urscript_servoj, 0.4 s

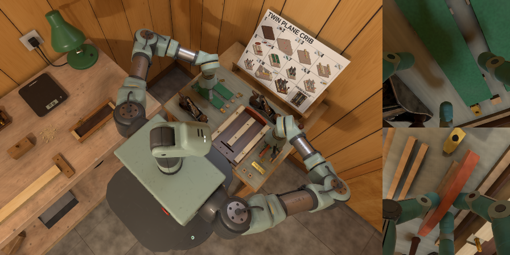R joints 73 36 -93 102 -135 96 130, 473 -164 41, 0 0 -100, 1 100 0, 17, tips 0 -17 146, 14 8 146, -14 8 146. L joints 81 46 -101 104 -127 89 34, 474 246 60, 0 0 -100, 100 1 0, 80, tips 0 48 147, 42 -24 147, -41 -24 147. Torso joints 428. Base. Camera -53 -159 1153, 28 27 -92, 70 -72 0
servoj([1.2783, 0.6254, -1.6292, 1.7836, -2.3649, 1.6776, 2.2603]) # right
rq_move(225) # right
set_thumb([0.000, -0.017, 0.146]) # right
set_index([0.014, 0.008, 0.146]) # right
set_middle([-0.014, 0.008, 0.146]) # right
servoj([1.4082, 0.8100, -1.7570, 1.8101, -2.2126, 1.5502, 0.5855]) # left
rq_move(112) # left
set_thumb([0.000, 0.048, 0.147]) # left
set_index([0.042, -0.024, 0.147]) # left
set_middle([-0.041, -0.024, 0.147]) # left
set_torso([0.428])
set_base([0.000, 0.000, 0.0000])

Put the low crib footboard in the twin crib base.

servoj([1.3555, 0.6465, -1.6167, 1.8532, -2.3265, 1.7475, 2.2420]) # right
rq_move(255) # right
set_thumb([0.000, -0.008, 0.142]) # right
set_index([0.005, 0.002, 0.141]) # right
set_middle([-0.006, 0.002, 0.142]) # right
servoj([1.4081, 0.8106, -1.7570, 1.8113, -2.2131, 1.5501, 0.5860]) # left
rq_move(111) # left
set_index([0.042, -0.024, 0.146]) # left
set_middle([-0.041, -0.024, 0.146]) # left
set_base([0.000, 0.000, -0.0001])
